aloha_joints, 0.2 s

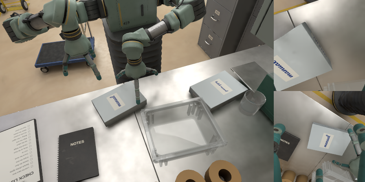R joints 108 55 -80 108 -127 142 92, 429 -299 227, 0 0 -100, 0 100 0, 142, tips 0 -82 147, 71 41 147, -71 41 147. L joints 105 -3 -105 85 133 -91 36, 456 -99 67, 0 1 -100, -26 97 1, 142, tips 0 109 127, 95 -55 129, -95 -55 129. Torso joints 359. Camera 1024 -229 717, -63 14 -76, 29 95 -7
[1.826, -0.053, -1.837, 1.486, 2.317, -1.583, 0.628, 1.00, 0.000, 0.109, 0.127, 0.095, -0.055, 0.129, -0.095, -0.055, 0.129, 1.893, 0.959, -1.395, 1.886, -2.216, 2.484, 1.601, 1.00, 0.000, -0.082, 0.147, 0.071, 0.041, 0.147, -0.071, 0.041, 0.147, 0.359]

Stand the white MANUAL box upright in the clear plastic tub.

[1.821, -0.055, -1.838, 1.484, 2.311, -1.580, 0.627, 1.00, 0.000, 0.110, 0.127, 0.095, -0.055, 0.129, -0.095, -0.055, 0.129, 1.893, 0.959, -1.395, 1.886, -2.216, 2.483, 1.600, 1.00, 0.000, -0.082, 0.147, 0.071, 0.041, 0.147, -0.071, 0.041, 0.147, 0.359]
